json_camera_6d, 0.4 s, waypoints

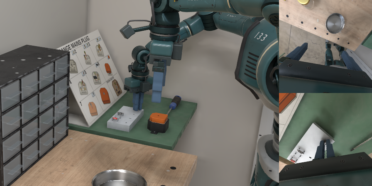R -8 55 1801, -7 94 34, 80 -15 59, 8. L 45 -10 1090, -7 94 34, 13 -33 94, 110. Base. Camera 694, 7 -94 -34
{"right": {"position": [-0.008, 0.055, 1.801], "rotation": [-0.599, -0.311, 0.738, 0.797, -0.147, 0.586], "gripper": 0.008}, "left": {"position": [0.045, -0.010, 1.090], "rotation": [-0.989, -0.110, 0.094, 0.125, -0.325, 0.937], "gripper": 0.110}, "base": [0.000, 0.000, 0.000]}

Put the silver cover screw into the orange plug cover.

{"right": {"position": [-0.007, 0.048, 1.798], "rotation": [-0.588, -0.318, 0.744, 0.805, -0.142, 0.576], "gripper": 0.000}, "left": {"position": [0.045, -0.010, 1.090], "rotation": [-0.989, -0.110, 0.094, 0.125, -0.325, 0.937], "gripper": 0.110}, "base": [0.000, 0.000, 0.000]}
